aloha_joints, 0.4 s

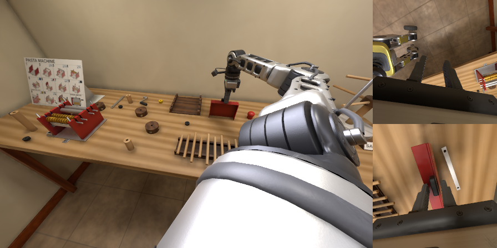R joints 130 98 -127 68 -96 90 124, 283 -674 964, 0 -1 -100, 46 -89 1, 25. L joints 138 46 -98 97 -53 112 136, 360 215 1266, 0 0 -100, 98 -17 0, 37. Torso joints 443. Base. Head -52 42. Camera 91 -66 1322, 45 -59 -67, -79 -61 0
[2.412, 0.809, -1.717, 1.700, -0.919, 1.946, 2.371, 0.33, 2.274, 1.709, -2.220, 1.187, -1.676, 1.580, 2.173, 0.23, 0.443, 0.000, 0.000, 0.000, -0.915, 0.735]

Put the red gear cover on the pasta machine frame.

[2.412, 0.811, -1.717, 1.701, -0.919, 1.946, 2.370, 0.33, 2.276, 1.711, -2.193, 1.192, -1.688, 1.605, 2.174, 0.00, 0.443, 0.000, 0.000, 0.000, -0.913, 0.735]
